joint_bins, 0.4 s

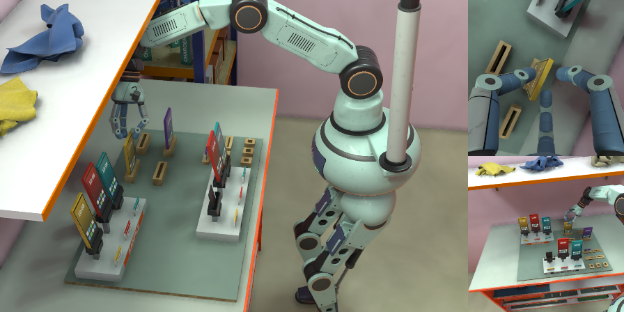R joints 7 47 62 35 66 -8, 664 43 163, 13 50 -85, 97 -25 0, 32, tips 0 -24 146, 21 12 147, -21 12 147. Torso joints 306. Base. Camera 514 1472 1231, -9 -77 -63, -99 11 0

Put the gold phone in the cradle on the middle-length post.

128 133 131 130 121 122 57 128 128 128 128 128 128 128 128 128 128 128 128 128
